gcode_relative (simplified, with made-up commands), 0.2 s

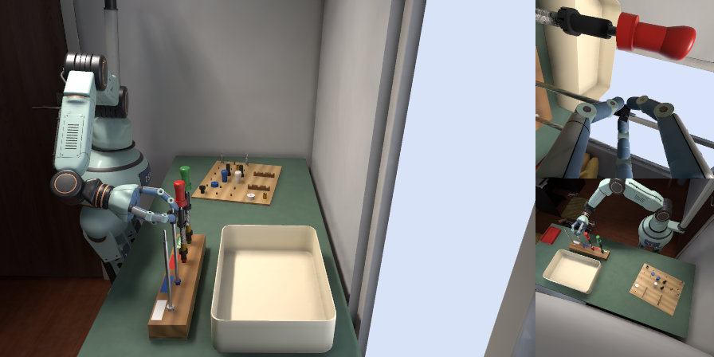R 321 -598 262, 97 -3 -24, 21 -32 92, 18, tips 0 -10 147, 9 7 146, -26 12 147. Base. Camera 528 -1519 776, 3 91 -41, 100 -2 3

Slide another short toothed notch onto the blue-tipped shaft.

G91 G1 X-0.1 Y0.1 Z-17.8 A0.0 B0.0 C0.0 S2.9
